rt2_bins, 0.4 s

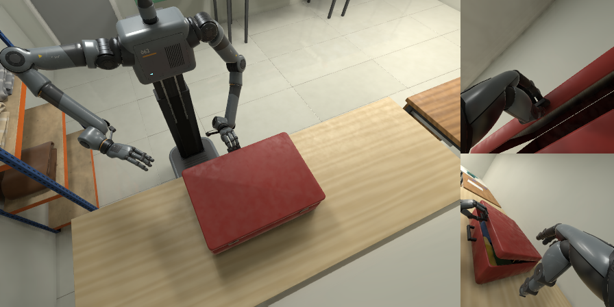R 456 -255 322, 37 37 -85, 61 60 52, 96, tips 17 -13 121, 29 106 123, 6 107 124, -18 107 121. L 480 156 189, 95 -1 -30, -30 1 -95, 13, tips 17 -32 123, 25 -61 124, 6 -61 124, -14 -62 121. Base. Camera 1079 -81 1172, -50 19 -85, 41 91 -4

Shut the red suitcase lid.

0 128 128 128 128 128 128 0 128 128 128 128 128 128 128 128 128 128 128 128 126 128 120 128 123 128 255 128 128 128 128 128 128 128 128 128 128 128 128 128 128 128
